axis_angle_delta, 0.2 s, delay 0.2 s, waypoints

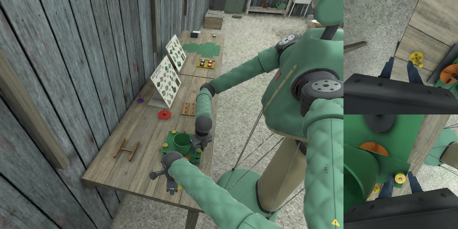R 480 227 121, 0 0 -100, -82 -57 0, 38. L 571 479 121, 0 -1 -100, 19 -98 1, 36. Base. Camera 484 891 944, 17 -73 -66, -97 -24 2

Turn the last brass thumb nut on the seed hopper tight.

right position: 0.1 0.0 0.0; rotation: 0.00 0.01 1.00 36.0
left position: 0.0 0.0 0.0
base: 0.0 0.0 0.0
